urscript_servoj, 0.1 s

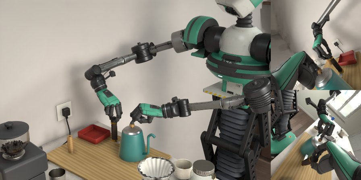R joints 50 58 -50 74 107 -85 -88, 458 -331 159, 0 0 -100, -7 100 -1, 17, tips 17 31 124, 24 64 125, 6 64 125, -10 41 57, -22 41 51. L joints 74 10 -112 94 -25 -42 110, 439 -219 171, 44 -48 -76, -51 56 -65, 0, tips 21 -44 80, 17 -51 125, 6 -44 75, -10 -40 66, -22 -39 60. Torso joints 459. Base. Camera 1292 697 811, -64 -68 -37, -72 69 -1
servoj([0.8649, 1.0175, -0.8793, 1.2929, 1.8599, -1.4903, -1.5280]) # right
rq_move(209) # right
set_thumb([0.017, 0.031, 0.124]) # right
set_index([0.024, 0.064, 0.125]) # right
set_middle([0.006, 0.064, 0.125]) # right
set_ring([-0.010, 0.041, 0.057]) # right
set_little([-0.022, 0.041, 0.051]) # right
servoj([1.2993, 0.1676, -1.9547, 1.6365, -0.4356, -0.7416, 1.9246]) # left
rq_move(255) # left
set_thumb([0.021, -0.044, 0.080]) # left
set_index([0.017, -0.051, 0.125]) # left
set_middle([0.006, -0.044, 0.075]) # left
set_ring([-0.010, -0.040, 0.066]) # left
set_little([-0.022, -0.039, 0.060]) # left
set_torso([0.459])
set_base([0.000, 0.000, 0.0000])

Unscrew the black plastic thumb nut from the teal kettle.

servoj([1.0136, 0.8286, -0.9536, 1.0522, 1.7481, -1.8159, -1.9627]) # right
rq_move(249) # right
set_thumb([0.015, 0.040, 0.121]) # right
set_index([0.023, 0.058, 0.123]) # right
set_middle([0.006, 0.058, 0.122]) # right
set_ring([-0.011, 0.042, 0.056]) # right
set_little([-0.021, 0.041, 0.051]) # right
servoj([1.2892, 0.1604, -1.9600, 1.6159, -0.4383, -0.7320, 1.9282]) # left
set_thumb([0.021, -0.045, 0.080]) # left
set_index([0.017, -0.051, 0.124]) # left
set_middle([0.006, -0.043, 0.075]) # left
set_ring([-0.010, -0.040, 0.067]) # left
set_little([-0.022, -0.039, 0.059]) # left
set_base([0.000, 0.000, 0.0002])
